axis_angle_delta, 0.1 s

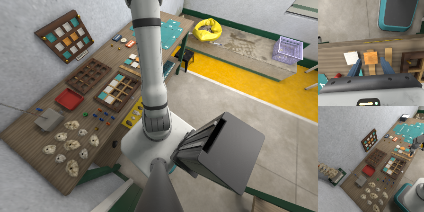R 394 -314 881, 0 1 -100, -16 99 1, 56. Base. Camera -38 104 1486, 26 -32 -91, -77 -63 0

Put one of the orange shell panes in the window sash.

position: 0.0 -0.2 -0.1; rotation: -0.97 0.24 0.04 0.3
base: 0.0 0.0 0.0
